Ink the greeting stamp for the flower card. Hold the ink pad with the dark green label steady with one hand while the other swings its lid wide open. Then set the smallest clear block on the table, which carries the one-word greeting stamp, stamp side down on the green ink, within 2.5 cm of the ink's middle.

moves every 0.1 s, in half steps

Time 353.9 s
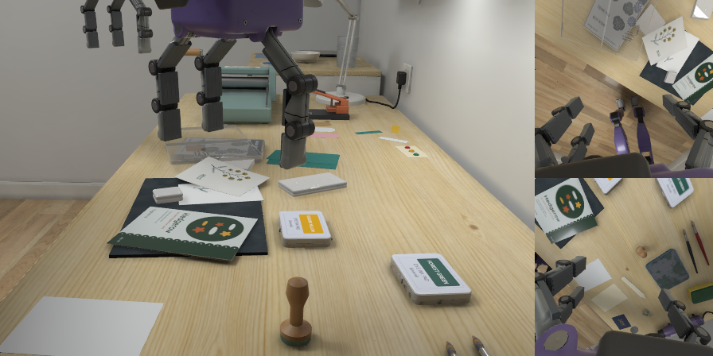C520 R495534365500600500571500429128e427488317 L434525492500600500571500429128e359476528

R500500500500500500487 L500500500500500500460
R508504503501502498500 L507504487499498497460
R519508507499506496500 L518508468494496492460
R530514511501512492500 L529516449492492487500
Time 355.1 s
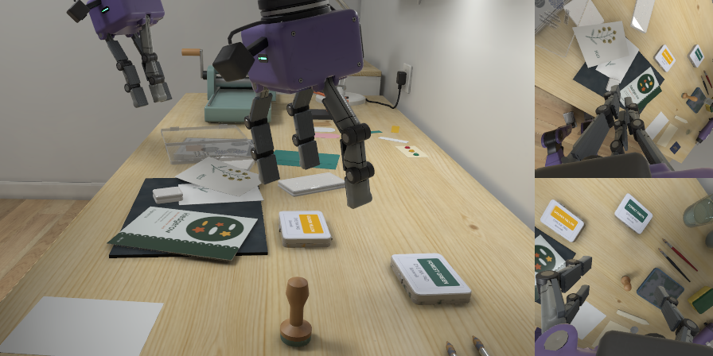C520 R515545373519598501547492412115e436489323 L455538456531593481577464448004e371483522

R543528517505516485500 L545534421481490481500
R543528515505516487500 L545534421481488481500
R543530515507518487500 L543536420481488481500
R543530517507518486500 L543536422481490481500
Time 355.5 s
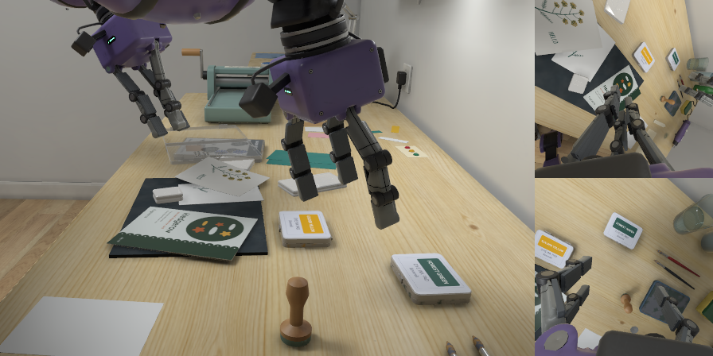C520 R526553377530595502532493405115e440489326 L466547436547584472575445462005e379490517

R541530517507516486500 L543538422480490480500
R541532517507516486500 L545538422479490482500e537544468
R541532517507516487500 L544540424479492482500e535546468
R541534517508516488500 L544542424479492482500e536560464
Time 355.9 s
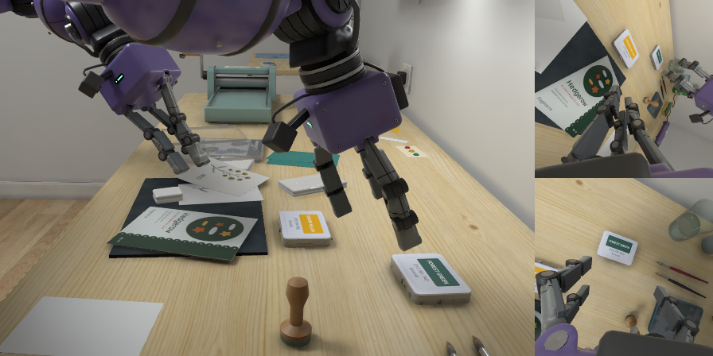C520 R535560381539592503519495402115e444490329 L476555419559572464568431476005e387499510

R539534516509516486500 L542542424479492482500
R540534514509516486500 L544542424479490482500
R539534516509516486500 L541542426479492482500
R537534515508516488500 L539542431478492484500
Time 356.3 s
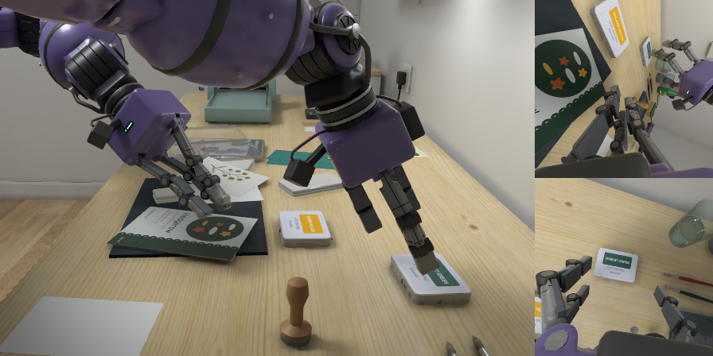C520 R543567384547588504507500400115e448492333 L484563405569560458562422490005e395517500

R533530514508514488500 L537538437480492484500
R526524509508510490500 L531532447484494486500
R519520507507508492500 L523526459487496489500
R513512507504506495500 L515518476492498493500
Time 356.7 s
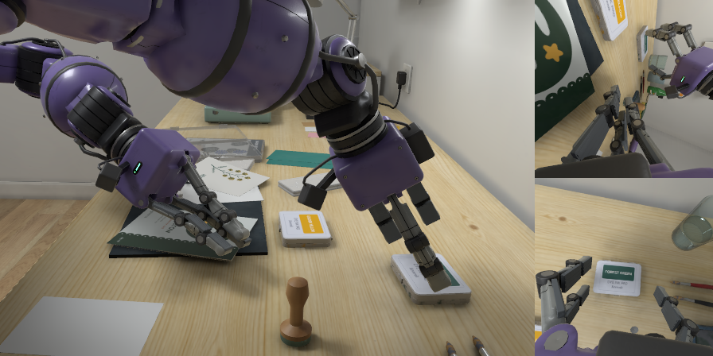C520 R549573387554584504498506400115e451494337 L491571392575547454554416503005e397535490

R507506505 L508510490
R502500501501500498500
L502500501
hold
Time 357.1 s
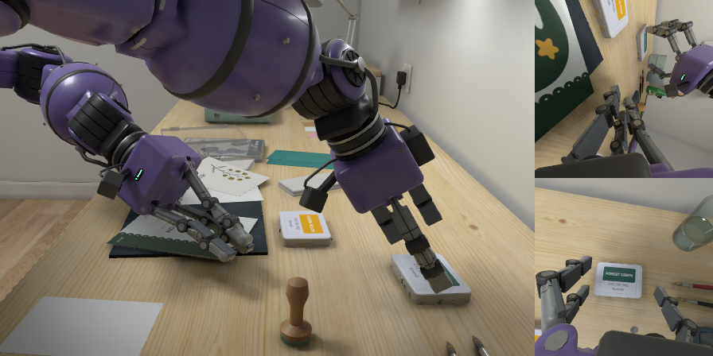C520 R550573387554584504498507400115e452494337 L492571391576546454553415503005e397538489

hold
L500500500498500499500
R501504504 L500500500
R500508511500498500497
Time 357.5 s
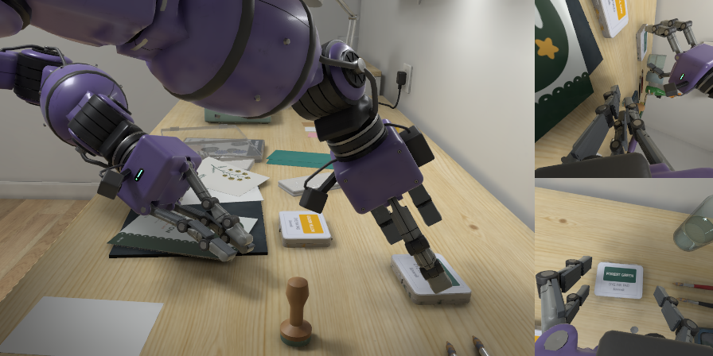C520 R550574388554584505498507400115e452494338 L492571391576545453553415504005e397538489

R500516511
R500520506
R499520504
R499514502
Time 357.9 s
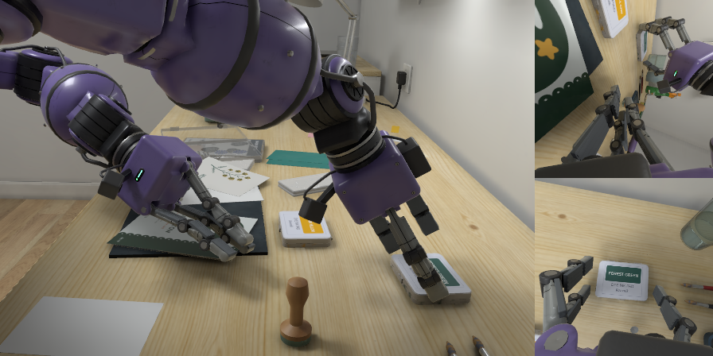C520 R550577389554584505499507400112e453495339 L492571391576545454553415504005e397538489

R500508500
hold
hold
R500500500500500500475
hold
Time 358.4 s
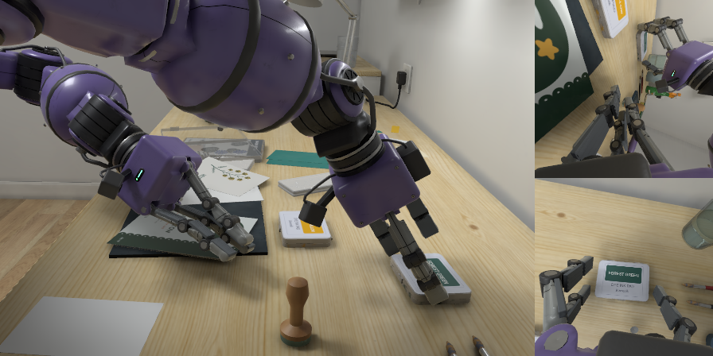C520 R550578389554584505499507400112e454495339 L492571391576545454553415504005e397538489

hold
hold
hold
hold
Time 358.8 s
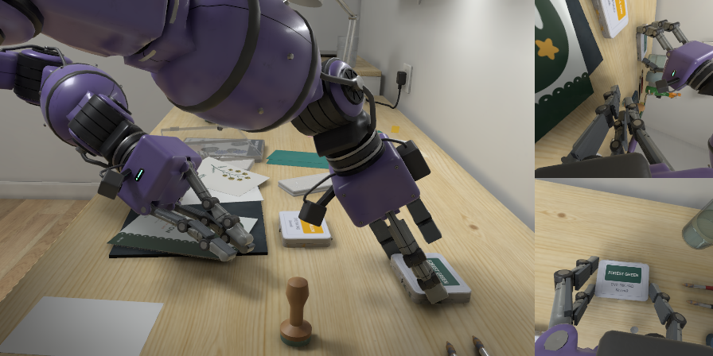C520 R550578389554584505499507400097e454495339 L492571391576545454553415504005e397538489

hold
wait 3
R485494499499496502500 L503504497
R466488499499490502500 L506508494
R444486501499484502500 L510510489e505496485
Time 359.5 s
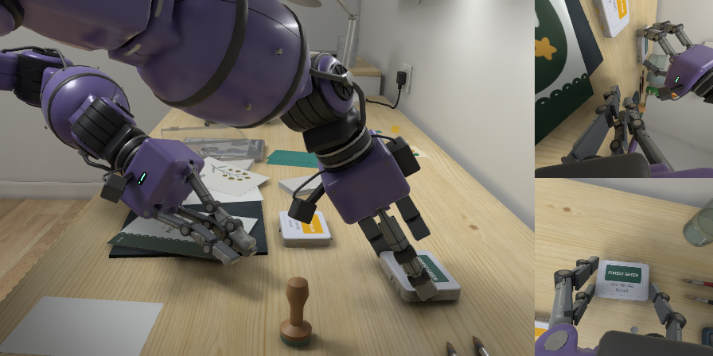C520 R547577389554584507502507400097e451494337 L493572391576545454553415504005e397539488

R429488502499480502500e460484458 L513512488
R423494500499478504500 L515514488
R423500502501478504500 L516516491
R421504502501478504500 L516514491
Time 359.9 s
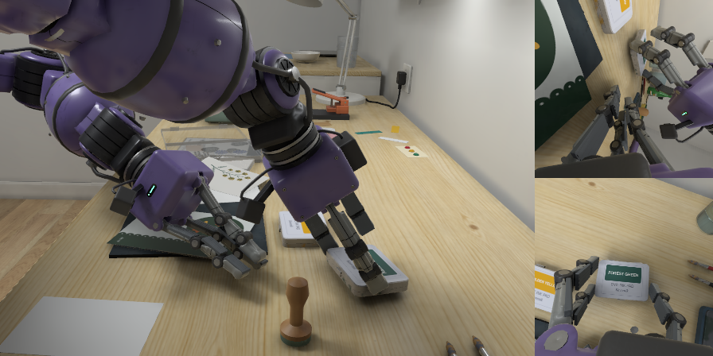C520 R528576389550585515520506402097e442490328 L496576388576545453553415504005e398539484

R425506501501478504500 L515514493
R444508501499484504500 L512510496
R465510502499490502500 L510508497
R482508502 L506504500
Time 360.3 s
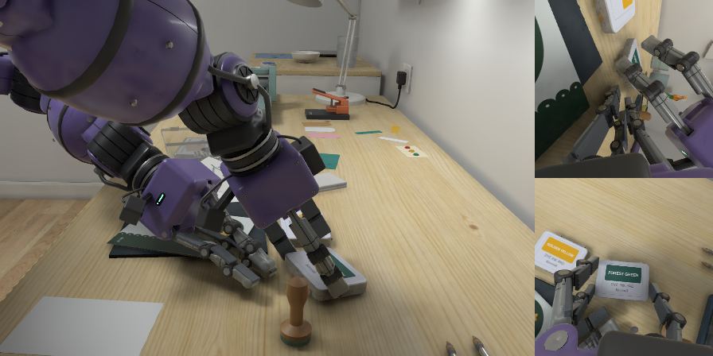C520 R518577389547586520529506405097e436487323 L499578387576545453553415504004e399540481

hold
R498500499499498502500
hold
hold
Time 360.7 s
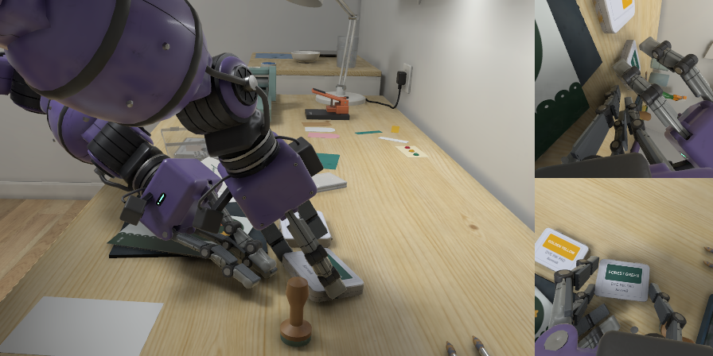C520 R517577389546586520531506405097e435487323 L499578387576545453553415504004e399539480

L508502503
R500498500499500502500 L514502507
R502498501499500504500 L518500509
R502500501499500504500 L520500509
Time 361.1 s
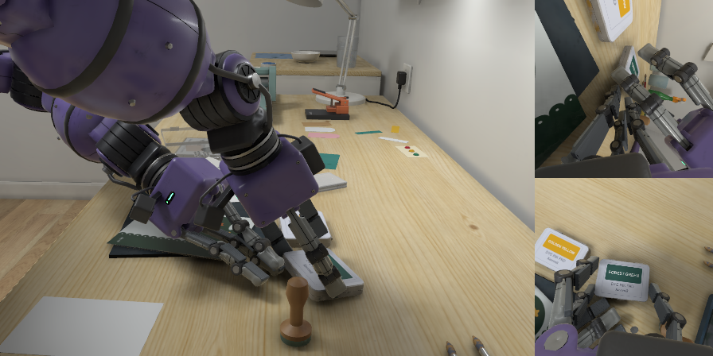C520 R517577389545587520531506405097e436487323 L502578388576545454553415504004e399538480

R504498501496502511500 L513500505
R506494500490500522500 L506502502
R506492502489500526500 L502502501502500501500
R505494504489500526500 L500502500503502499500
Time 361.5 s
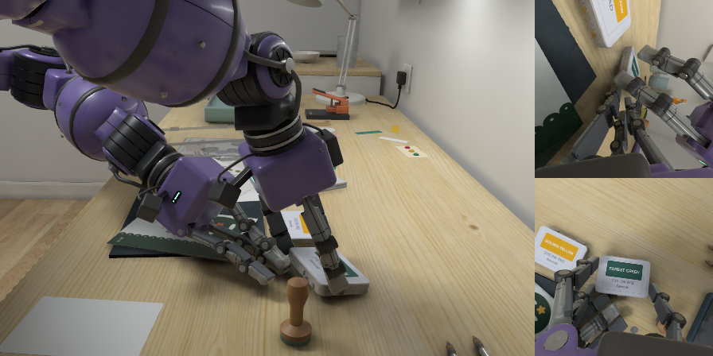C520 R518576390531594513530504405097e440489326 L503578389576546454553415503004e400537479

R508492503488500528500 L498502499503504497500
R509490505488500528500 L494502498503506497500
R511490506489500524500 L487500495505508498500
R509488505491500518500 L481496493505508498500
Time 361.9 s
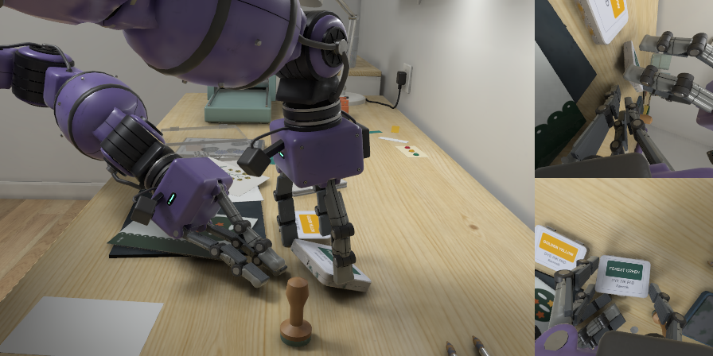C520 R520574391512599506530502404097e449492334 L501578388575545451551414498005e400536480

R506490502 L492484499506508496500
L508476507508510494500
L525484513508508496500
L533496514503506497500
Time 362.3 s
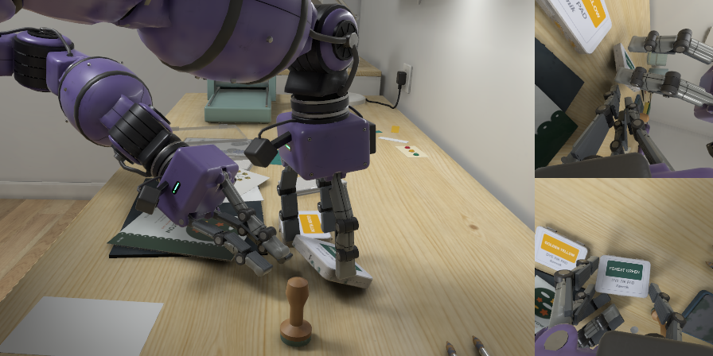C520 R520573391510599504529501404097e451493336 L504575390573545449548413491005e401529481

L525508509
R500500500500500500515 L511514504
L502510501
hold
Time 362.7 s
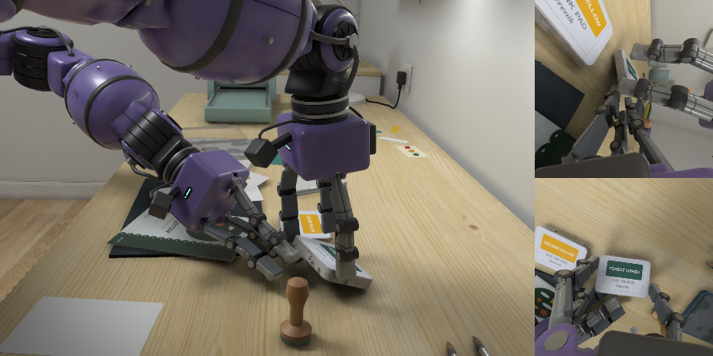C520 R520573391510599504529501404097e451493336 L506577391573545449547412490005e402529479

hold
hold
hold
hold
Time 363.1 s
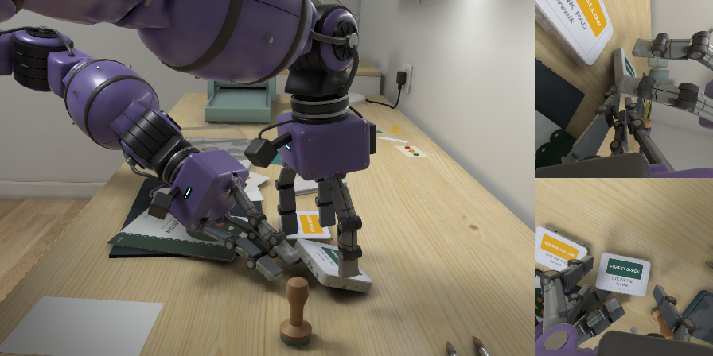C520 R520573391510599504529501404112e451493336 L506577391573545449547412490005e402529479

hold
R506506502504508489500
R512510502507514481480
R506508500507510486500 L500500500
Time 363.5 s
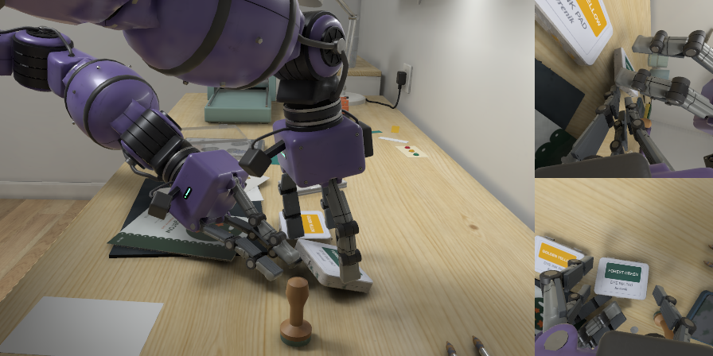C520 R522574391519598506523502403112e449492334 L506577391573545449547412490005e402529479

hold
R500500500
L500500500
hold
hold
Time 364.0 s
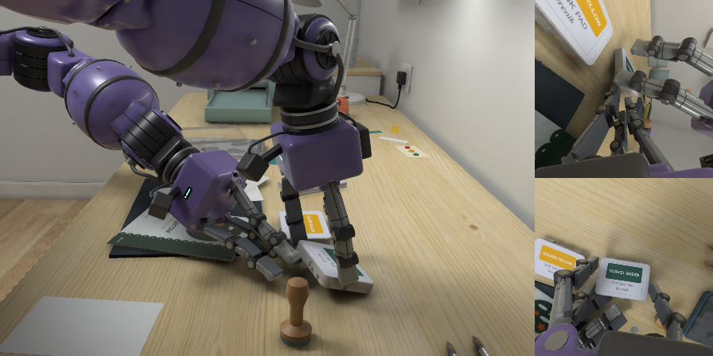C520 R522574391520598508523503403097e448491333 L506577391573545449547412490005e402529479

R499500502500500500493
R499500502500500500504
hold
hold
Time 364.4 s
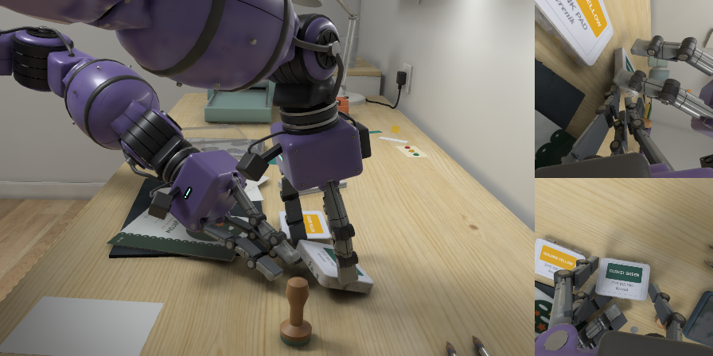C520 R522574391520598508523503403097e448491333 L506577391573545449547412490005e402529479

hold
hold
hold
hold
L489502496499500504500
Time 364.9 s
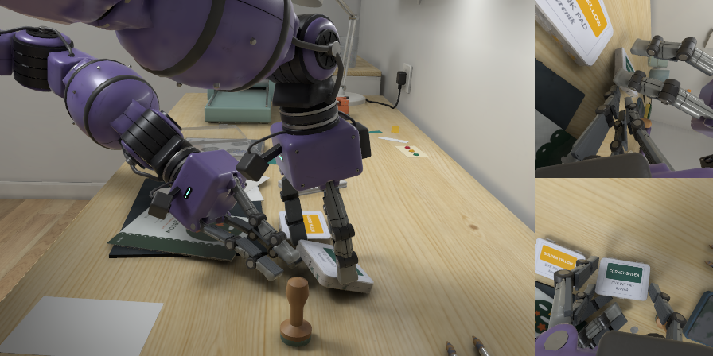C520 R522574391520598508523503403097e448491333 L506577391573545449547412490005e402529479

L477504492494498504500
R497502497500496494500 L472504488492492506500
R492506497503494486500 L474506489492488506500
R489508496507494481500e470494470 L481502487492488506500
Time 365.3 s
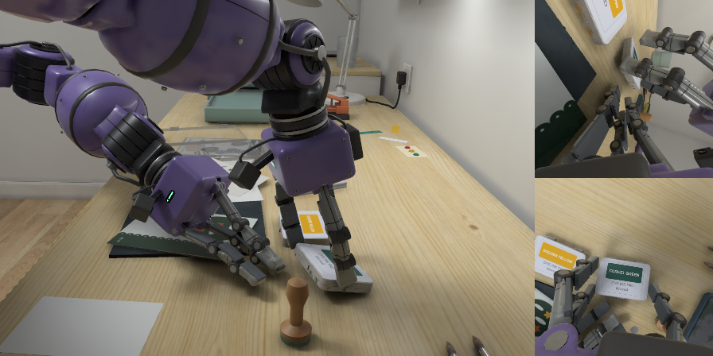C520 R521575391526596510526503403097e446490331 L500578388574546451552414499005e400536481

R487506495507494479500 L490502492492490506500
R487506495509492480500
R487506495507492481490 L501502503
R490504499505494487500 L508500503
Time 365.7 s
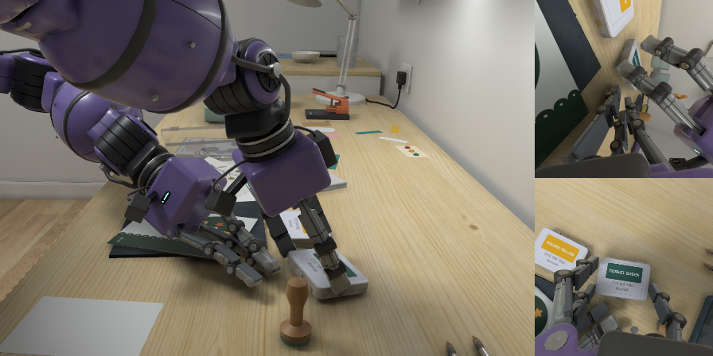C520 R518576390540590517531504405097e439488325 L500578388575545452553415503004e399539481

R494502500505498493500 L511500504
R498502499503500497500 L515502505
L518502509
L518500509
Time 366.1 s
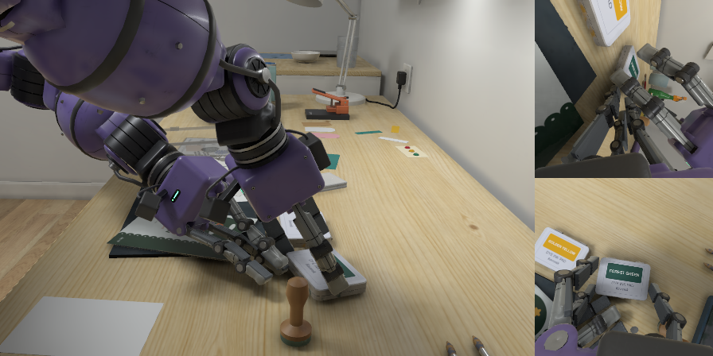C520 R518577390542589519532505405097e437488324 L503578389575545452553415503005e400537480

L516502508
L514502507
hold
hold
hold
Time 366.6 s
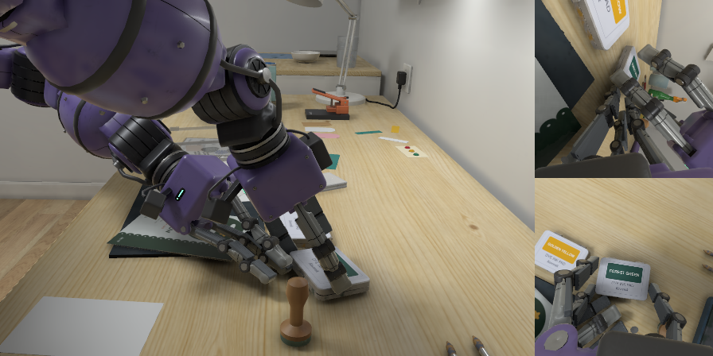C520 R519576390543588518531505405097e437488324 L504577389574546451554416503005e400536479

L513502507
R492502499498498506500 L516502508
R494500498492498516500 L516502508
R496498501488496528500
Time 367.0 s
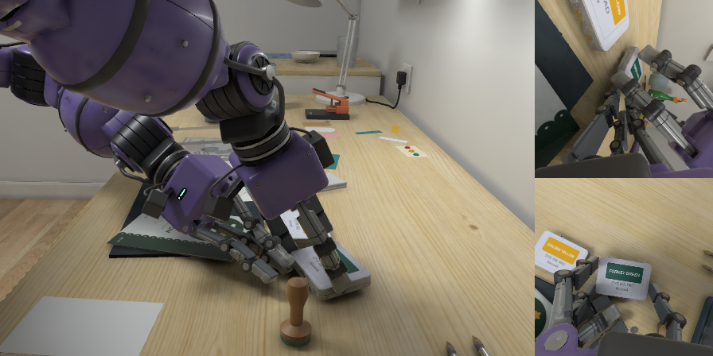C520 R519576390542589518531504405097e439488325 L504577389574546451554416503005e400535479

R497496501487498531500 L510504508501500496500
R499496502489498530500 L504504506503502497500
R499496502490498528500 L495504502503504497500
R501496503490498522500 L489502500503504497500
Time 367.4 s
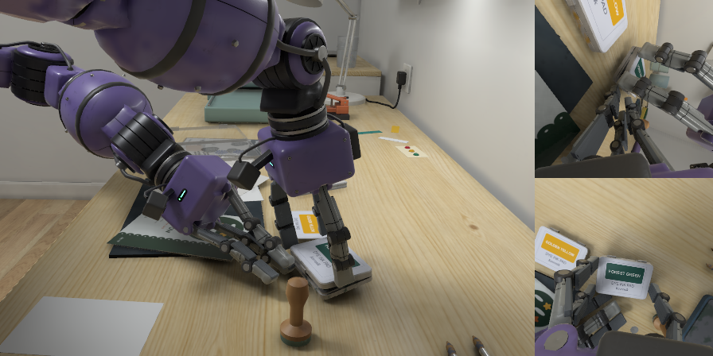C520 R520574390519598510531503405097e446491331 L504578389574545451553415501004e400536479

R499496502493500513500 L490502499503504497500
hold
R500500500
hold
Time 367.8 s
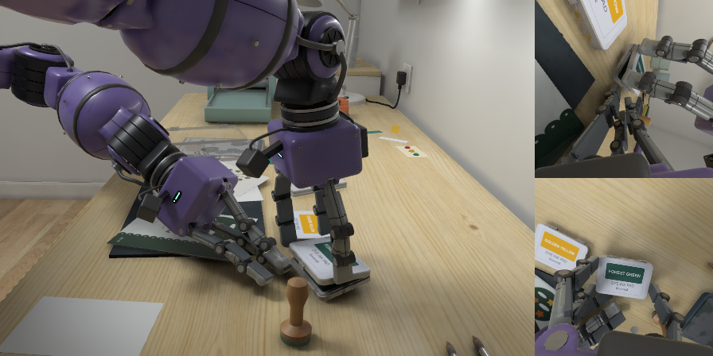C520 R519574391514599507531502405097e448492334 L503578389574545451551414499004e400536480

hold
hold
hold
R502500501496500511500 L494500498502502501500
